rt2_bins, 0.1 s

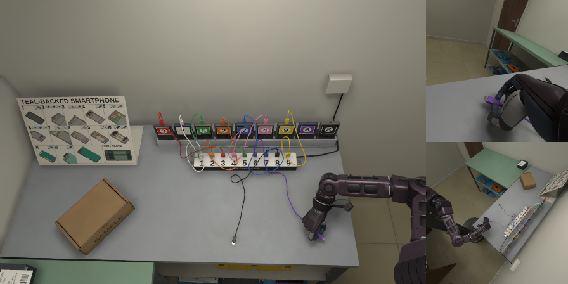R 191 -378 22, -21 30 -93, 82 58 0, 3, tips 15 28 90, 15 49 92, 5 38 53, -8 35 48, -18 34 44. Base. Camera 478 -51 1240, 4 -52 -85, -99 7 -8

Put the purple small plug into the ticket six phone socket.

0 129 126 130 126 127 126 253 128 128 128 128 128 128 128 128 128 128 128 128 128 128 128 128 128 128
